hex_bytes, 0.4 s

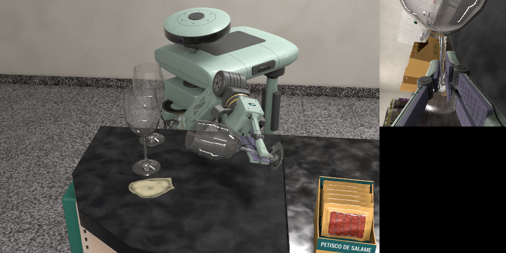R 146 579 924, 22 26 -94, -40 90 16, 7. Camera 1955, -1 48 88, 100 2 0

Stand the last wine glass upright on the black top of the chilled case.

7FC8787317D1894475FFF
